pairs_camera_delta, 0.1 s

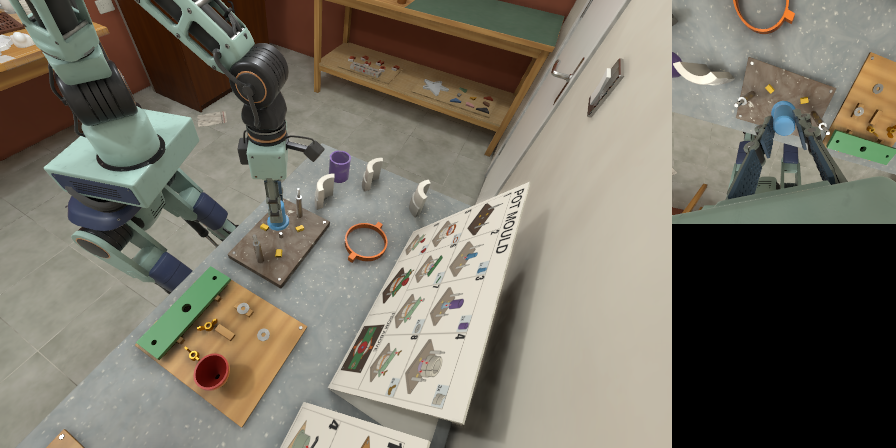R -126 -37 658, -7 61 79, 6 79 -61, 34. Base. Camera 1482, 6 -61 -79

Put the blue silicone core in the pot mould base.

position x=-1 y=+12 z=+14 rotation rx=-0.4 ry=+0.1 rz=-0.2 grip=-6 | base forward=+0 left=+0 turn_left=+0.0
